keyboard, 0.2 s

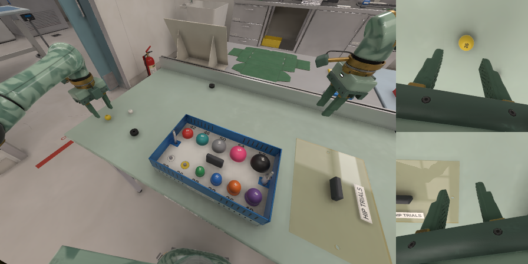R 408 296 355, 1 100 0, 21 0 98, 40. L -401 397 457, 1 100 0, 46 0 89, 54. Base. Camera 458, 0 76 65, 100 0 0

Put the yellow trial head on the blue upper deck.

L> a9 f6 w2
